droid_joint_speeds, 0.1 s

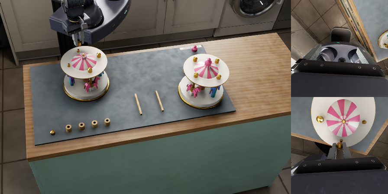R joints 39 -17 -8 120 -17 63 -12, 197 -436 216, 1 0 -100, -48 -88 0, 18. L joints -54 9 -7 84 -13 102 46, 303 55 423, 0 0 -100, 0 -100 0, 110. Torso joints 584. Base. Camera 919 -1418 1276, -24 60 -76, 90 42 6

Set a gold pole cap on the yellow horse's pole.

[0.01, 0.00, -0.03, -0.01, 0.00, 0.00, -0.03, 1.00, 0.00, 0.00, 0.00, 0.00, 0.00, 0.00, 0.00, 0.00, 0.000, 0.000, 0.000, 0.00]
